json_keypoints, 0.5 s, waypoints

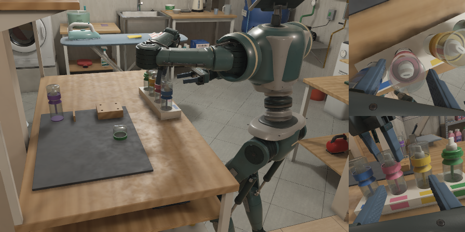R 422 104 125, 38 92 -8, 92 -39 -1, 70. L 431 241 150, 18 10 -98, 51 -86 0, 68. Base. Camera -602 1170 639, 64 -63 -44, -69 -72 3
{"right": {"points": [375.4, -6.3, 134.0, 380.1, 121.5, 125.3, 463.1, 86.7, 124.6]}, "left": {"points": [409.3, 228.4, 267.4, 453.7, 203.1, 150.2, 408.5, 278.6, 149.8]}, "base": [0.0, 0.0, 0.000]}

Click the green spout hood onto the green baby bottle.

{"right": {"points": [375.6, -6.2, 134.4, 379.9, 121.6, 125.3, 463.0, 87.0, 124.5]}, "left": {"points": [394.1, 255.2, 327.1, 439.3, 231.2, 210.0, 393.5, 306.4, 210.0]}}
